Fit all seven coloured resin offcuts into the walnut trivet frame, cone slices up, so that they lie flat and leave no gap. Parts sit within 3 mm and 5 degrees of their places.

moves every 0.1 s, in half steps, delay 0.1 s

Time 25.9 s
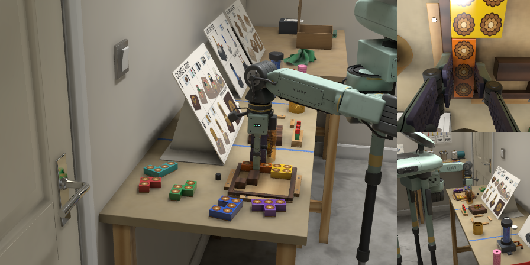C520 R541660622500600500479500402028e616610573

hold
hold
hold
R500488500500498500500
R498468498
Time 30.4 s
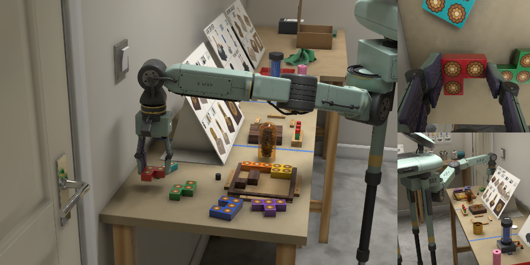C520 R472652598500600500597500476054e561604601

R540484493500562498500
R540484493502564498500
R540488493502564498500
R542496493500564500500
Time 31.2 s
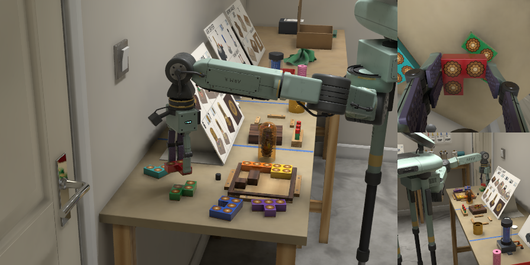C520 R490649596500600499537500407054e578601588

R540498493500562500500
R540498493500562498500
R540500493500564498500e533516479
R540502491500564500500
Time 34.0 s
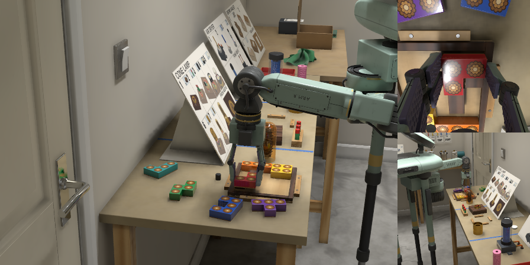C520 R530656589500600500402500522054e618609573

R500514504
R498512502
R498512500
R498512500
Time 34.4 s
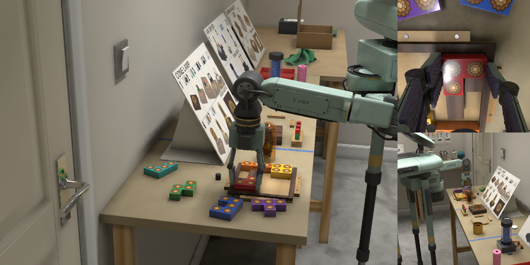C520 R530658590500600500402500521054e618610573

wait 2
R500500500
hold
R500500500500500500510
R500500500500500500508
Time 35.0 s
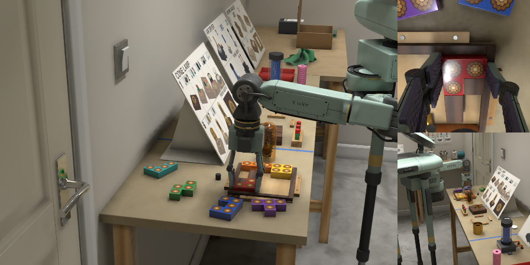C520 R530660590500600500402500522054e617611572

hold
hold
R500498500
R498482500
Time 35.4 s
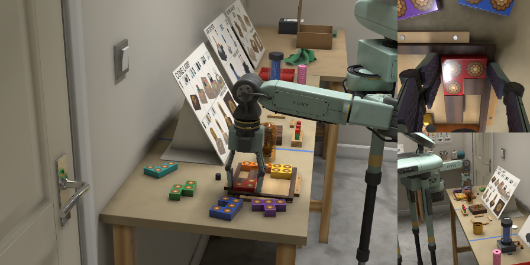C520 R530660590500600500402500522063e617611572

R492466504500502500510
R463460519500508500500
R429466534500514500500
R402478547500520500500
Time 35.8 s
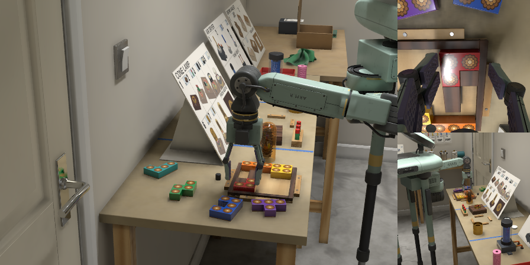C520 R527654591500600500403500524067e614608573

R394492551500522500500
R390498553500524502500
R388500554500524502500
R388502554498524502500
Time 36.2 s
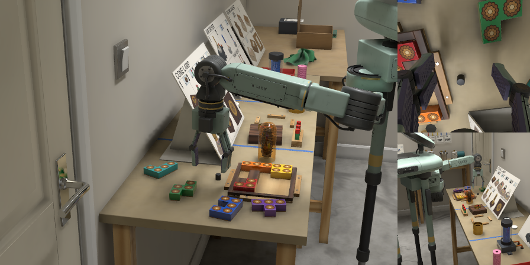C520 R505651601500600501408500539073e590607580

R388500556498524502500
R396500553500522502500
R404502547500520502500
R427510534498516502500
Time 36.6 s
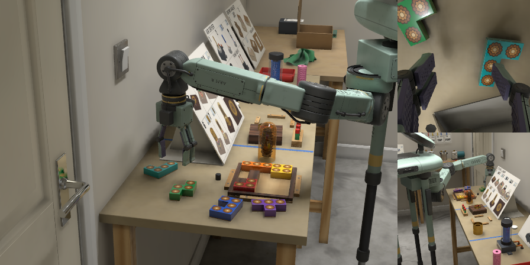C520 R482651613501600501416500554073e568607594

R453516523498510502500
R478512507
hold
hold
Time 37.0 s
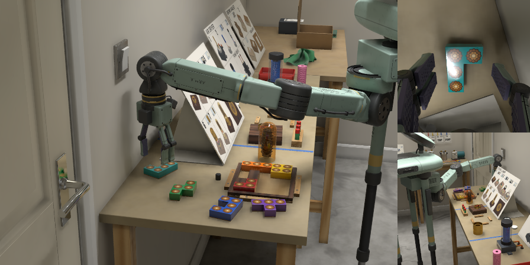C520 R470653618501600500421501561073e557609603

hold
R500514500
R500528500
R500536500
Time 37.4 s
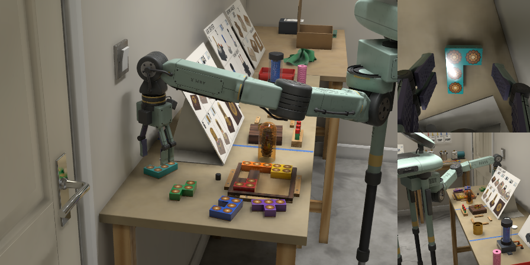C520 R470654618500600500421500561073e558609603

R500532500
R502522500
R500514500500500500472
hold
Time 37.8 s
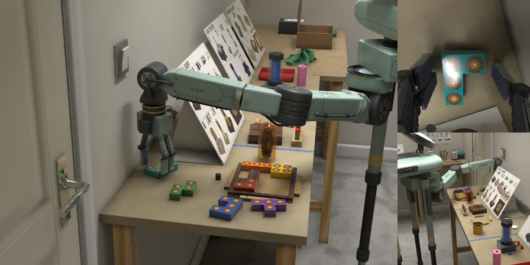C520 R470660618500600500421500561073e558612601

R500502500
hold
hold
hold
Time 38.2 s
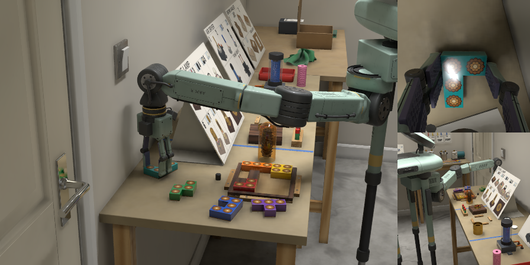C520 R470661618500600500421500561055e558613601

R500496498
R500480498500498500500
R504464498500492500500
R516458495500474500500
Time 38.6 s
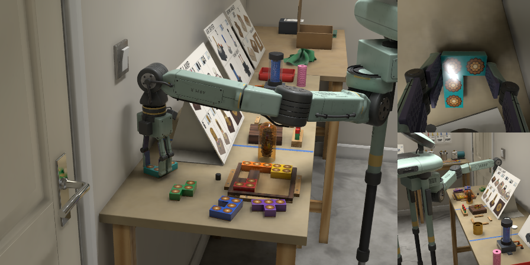C520 R470660618500600500420500560055e558612601

R528462487500456500500
R535470481500444500500
R537478481502440500500
R539484483502436500500
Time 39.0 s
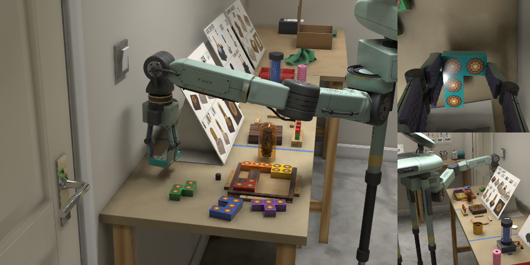C520 R475652616500600499406500535055e563607598

R538484485500436500500
R538488487500436498500
R538496487500438498500
R538500487500438498500
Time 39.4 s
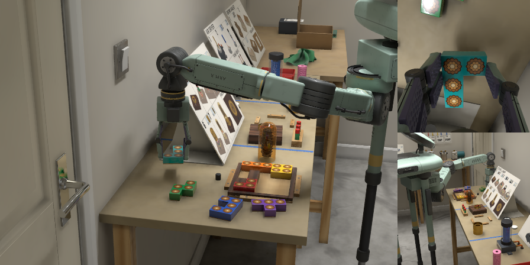C520 R484649612499600500401499488055e571604592

R540498489502438500500
R540498491500436500500
R538500493500436500500
R538500493500436498500
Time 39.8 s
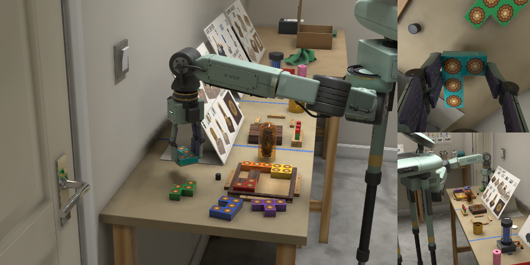C520 R492648610499600500416499445055e579601588

R540498493502438498500
R540498495502436500500
R540500497500434500500
R538500499500438500500e534494487
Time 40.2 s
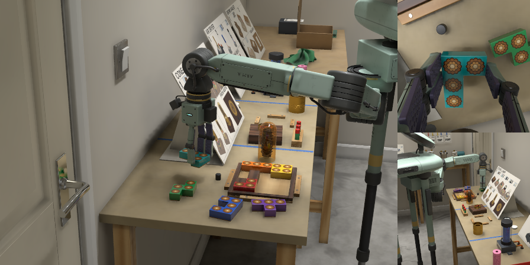C520 R501648609500600500451500413055e587598585

R538500499500436500500e533506483
R540498499502436498500
R540498501502438498500
R540500503500436500500e532506487
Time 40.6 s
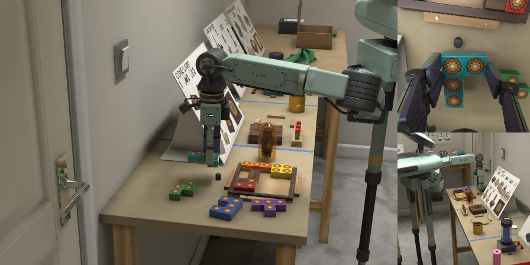C520 R509648609500600500496500400055e595597582

R540500503500436500500e532512485
R540500505500436498500
R540498507500438498500e532496493
R540500509500438500500e530510489
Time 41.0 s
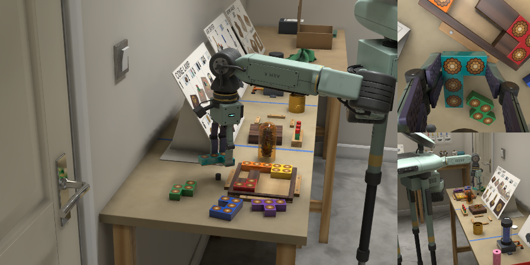C520 R518648609500600500542500409055e603596580

R540502507502436500500e534502493
R540502509502436498500e532502493
R540502511500436498500e528510491
R540504511500440500500e530502495
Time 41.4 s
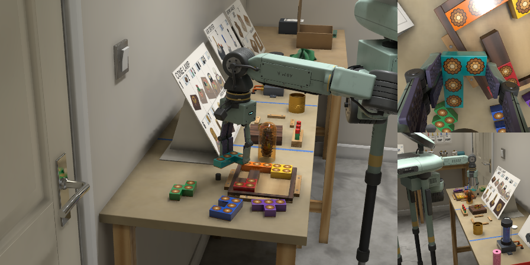C520 R526649611500600500579500438055e610597578

R536506511500446500500
R528514511500458500500
R518520507500472498500e510510494
R506516502502486498500e500522490
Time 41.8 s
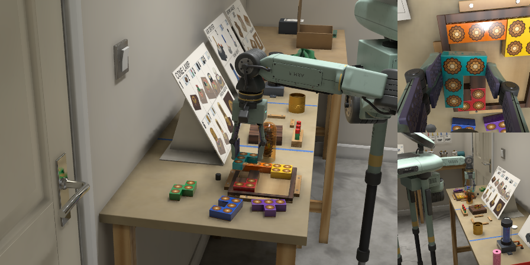C520 R534650614500600499596500473055e616596577

hold
hold
hold
hold
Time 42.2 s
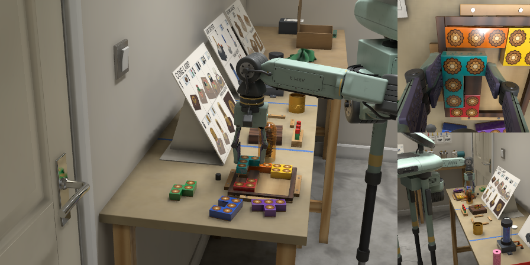C520 R534652614500600500598500479055e616599576

R500506500
R500512500
R500514500
R500514500
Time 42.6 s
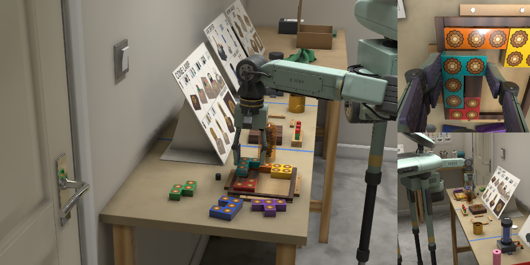C520 R534654614501600500598500479055e616599576

R502514500
R504514500
R504512498
R502512500
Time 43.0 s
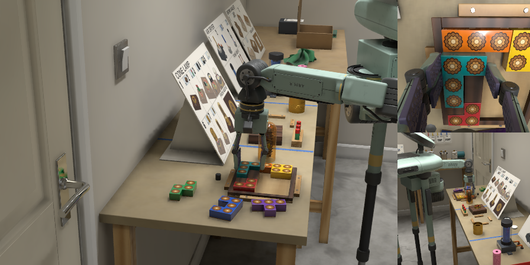C520 R535657614500600500598500479055e616600576

R500512500
R500512500
hold
R500502500
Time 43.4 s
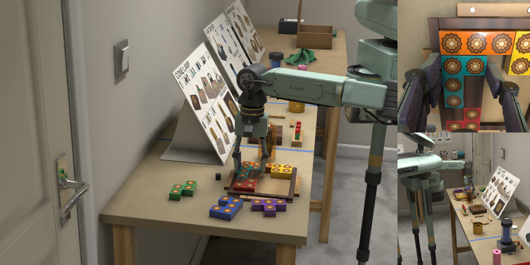C520 R535660614500600500598500479055e616601575

hold
hold
R500502500500500500510
R500502500500500500508
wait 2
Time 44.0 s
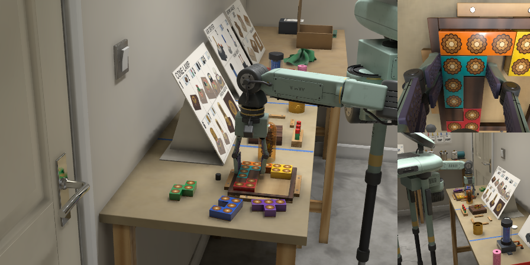C520 R535660614500600500598500479059e616601575

R498490498
R498472498
R491462478500502500510
R480462443500506500500
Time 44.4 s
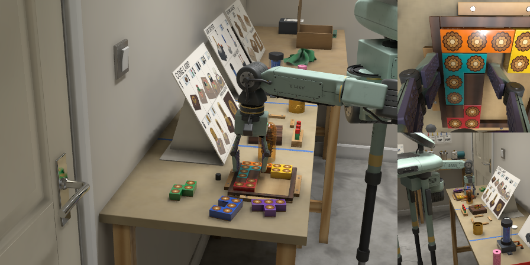C520 R535657614500600500598500479063e616600576

R467472411500510500500
R459486395500514500500
R458496385500516500500
R458500383498514500500
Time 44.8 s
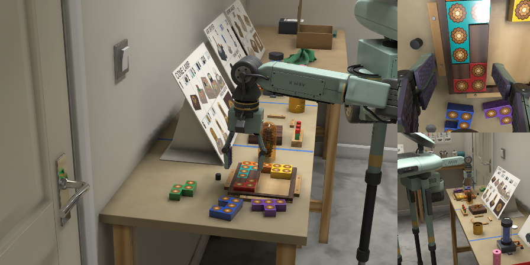C520 R529651597500600501596500472073e615601575

R458500387498514502500
R459500393498514502500
R465506411498512502500
R476512439498508500500
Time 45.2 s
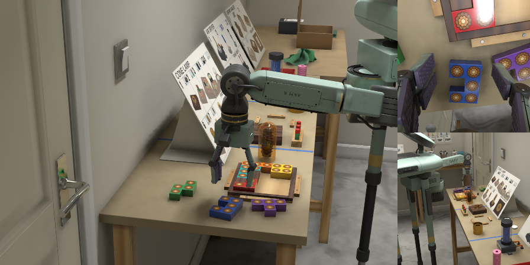C520 R520651573500600501593500462073e609605575

R487512466496504500500
R494508486
hold
hold
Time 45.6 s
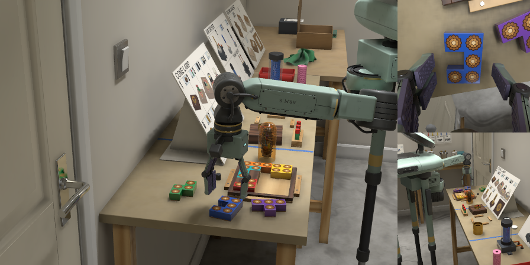C520 R517653564501600500591500459073e605606575

hold
R500514500
R500528500
R500534500
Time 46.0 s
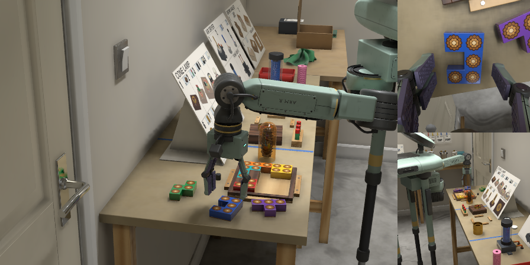C520 R517654564500600500591500459073e605607575

R500532500
R500524500
R500514500500500502472
R500506500
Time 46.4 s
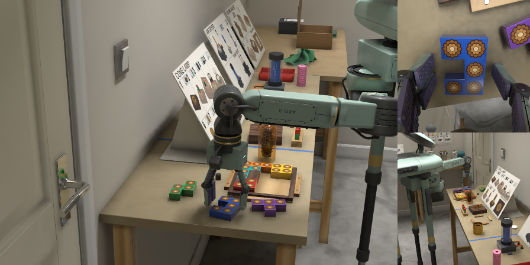C520 R516660564500600500591500459073e606610574

hold
hold
hold
hold
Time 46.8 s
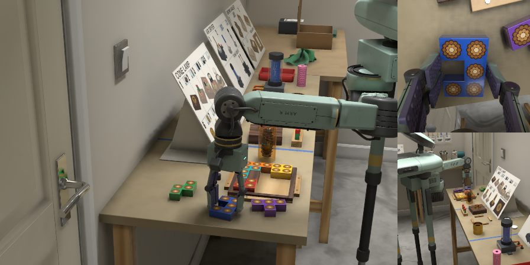C520 R517661564500600500591500459055e606610574

R500498500
R502482502
R504464504500504500500
R518452513500522500500e510488500
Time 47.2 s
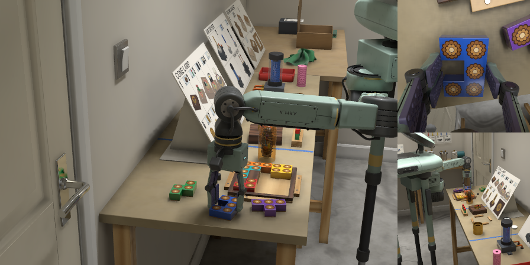C520 R517660565500600500591500459055e606610574

R531448523500540498500e526488499
R543460531500552498500e536488497
R547472536500558498500
R547486538502560500500
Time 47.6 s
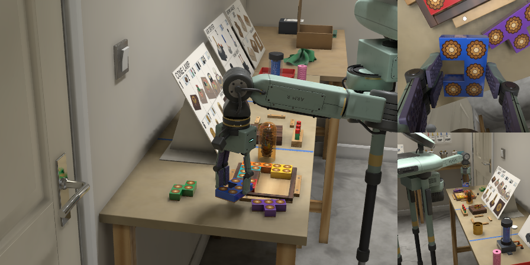C520 R523650569500600499577500437055e611606574

R549496538502562500500
R549500538502562498500e548494500
R549500538500562498500e548484504
R549502538500560498500e546490503
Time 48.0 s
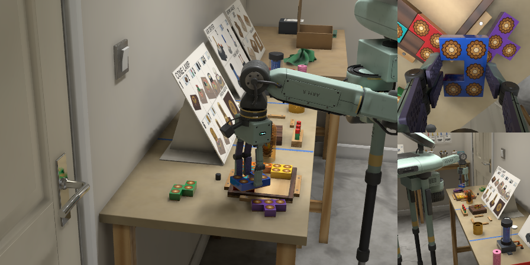C520 R533648577499600500542500409055e621606573

R549504538502560498500e542508499
R545504535502558498500
R541506531502552500500e538504501
R531516523502538500500e534488507
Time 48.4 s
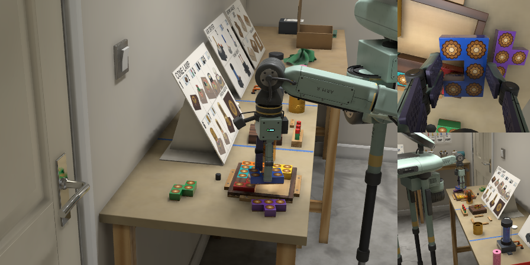C520 R543649585500600500499500400055e631607574

R520522515500524500500e522492505
R508516506500512500500
hold
hold
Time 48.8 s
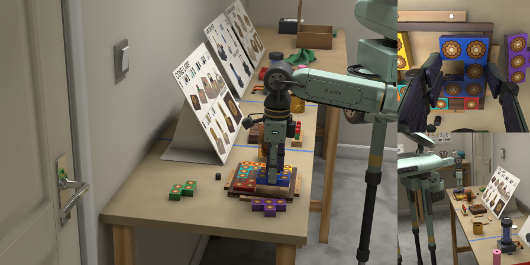C520 R548652588500600500478500402055e636606574

hold
R500506500500498500500
R500512500
R500514500
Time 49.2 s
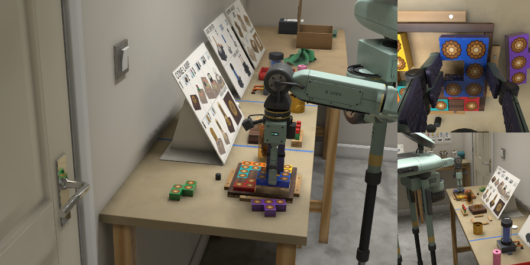C520 R548653588500600500479500402055e636606574

R500514500
R498514500
R496514500
R498512500
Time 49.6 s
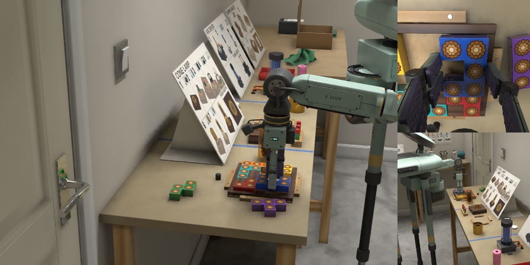C520 R547657588500600500479500402055e636608574

R500512500
R500512500
R498512498
hold
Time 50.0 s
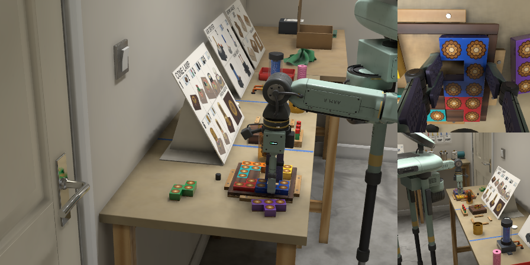C520 R547659588500600500479500402055e636609573

R500502498
hold
hold
R500502500500500500510
R500502500500500500508
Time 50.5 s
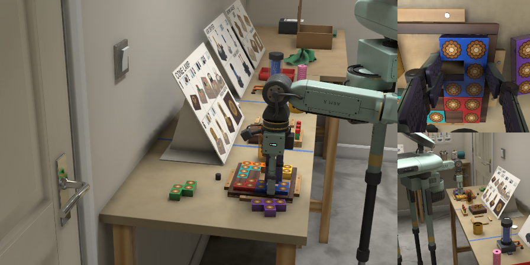C520 R547660588500600500479500402055e636609573

hold
hold
R500488500
R498468500500502500500
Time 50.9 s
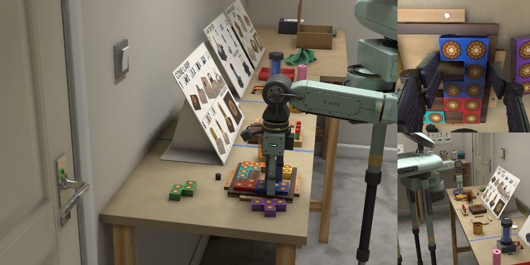C520 R547660588500600500479500402063e636610573

R480458501500516500510
R450464500500538500500
R428478502500556498500
R418490501498564500500
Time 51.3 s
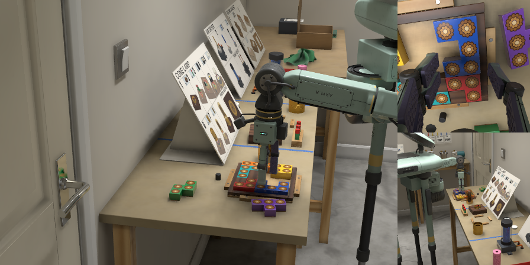C520 R540652588500600501461500408063e630607573

R416496501498566500500
R412498503500568502500
R412500503500568502500
R414502501500566502500e417492519
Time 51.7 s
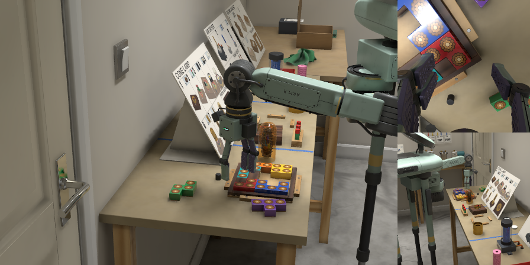C520 R522651589500600501422501437073e611609574

R414500501498568502500e421482526
R414500501498568502500e421490528
R414500501498566502500
R418500501500564502500
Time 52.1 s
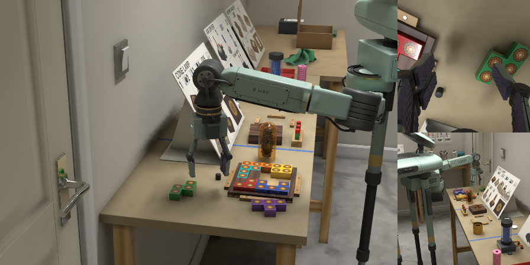C520 R504651589501600500402501482073e594607578

R432504502500554502500
R452512500498538502500
R472514499498522502500
R488508498
